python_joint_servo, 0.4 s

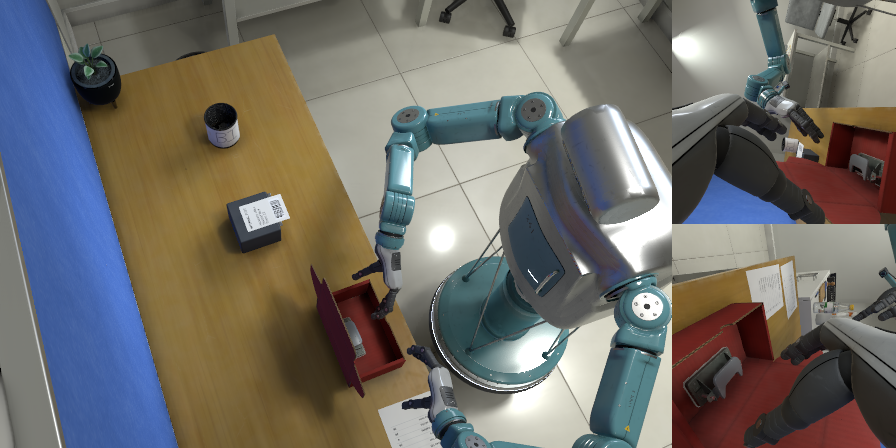R joints 66 30 -58 107 59 -57 -48, 555 -20 166, 63 11 -77, -16 99 0, 87, tips 16 -3 125, 21 97 127, 4 101 126. L joints 82 55 -58 83 133 -75 -102, 551 211 270, 39 -47 -79, 45 84 -29, 92, tips 15 6 125, 21 -99 126, 4 -102 125. Torso joints 238. Base. Camera 860 402 1600, -18 -39 -90, -95 31 6
right.servo_j([1.158, 0.524, -1.011, 1.868, 1.038, -1.002, -0.846])
right.gripper.move(0.087)
right.move_thumb(0.016, -0.003, 0.125)
right.move_index(0.021, 0.097, 0.127)
right.move_middle(0.004, 0.101, 0.126)
left.servo_j([1.435, 0.953, -1.020, 1.453, 2.317, -1.301, -1.775])
left.gripper.move(0.092)
left.move_thumb(0.015, 0.006, 0.125)
left.move_index(0.021, -0.099, 0.126)
left.move_middle(0.004, -0.102, 0.125)
torso.move(0.238)
base.move(0.000, 0.000, 0.000)

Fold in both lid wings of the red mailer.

right.servo_j([1.222, 0.563, -0.907, 1.641, 1.562, -1.051, -1.311])
right.gripper.move(0.083)
right.move_thumb(0.015, -0.002, 0.125)
right.move_index(0.021, 0.099, 0.125)
right.move_middle(0.004, 0.095, 0.126)
left.servo_j([1.427, 0.868, -1.035, 1.407, 2.272, -1.265, -1.775])
left.gripper.move(0.087)
left.move_thumb(0.015, 0.002, 0.125)
left.move_middle(0.004, -0.101, 0.125)
